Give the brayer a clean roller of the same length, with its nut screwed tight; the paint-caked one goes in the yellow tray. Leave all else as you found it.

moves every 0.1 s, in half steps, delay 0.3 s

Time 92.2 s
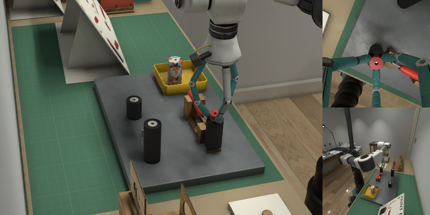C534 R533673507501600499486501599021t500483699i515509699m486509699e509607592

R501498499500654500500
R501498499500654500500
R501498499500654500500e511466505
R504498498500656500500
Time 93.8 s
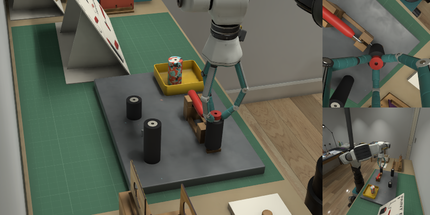C534 R533673507499600500543500410021t500483699i515509699m485508699e515588592

R503498500500490500500t500502499i497498499m503498499
R503498500500452500500t500499500i501500500m499500500
R503498500500408500500t500499500i501501500m499501500
R503498500500372500500t500498500i502501500m499501500
R504498498500354500500t500498500i502501500m499502500e489534506
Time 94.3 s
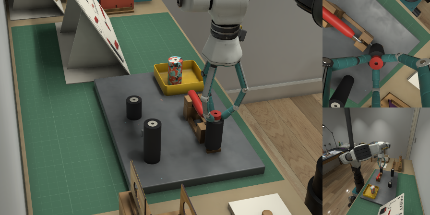C534 R533673507499600500544500410023t500482699i515509699m484508699e515588592

R504498498501348501500t500497500i503501500m497502500
R503498497501346501500
R501498499501346501500t500498500m498501500
R501498499500346500500i501500500m499501500
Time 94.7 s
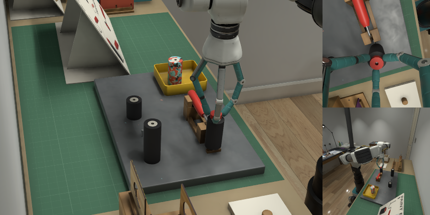C534 R533673507500600499589500455028t500480699i517511699m482509699e513593593

R503498500500346500500t500499500e490534505
R503498500500346500500
R503498500500346500500
R504498498500346500500
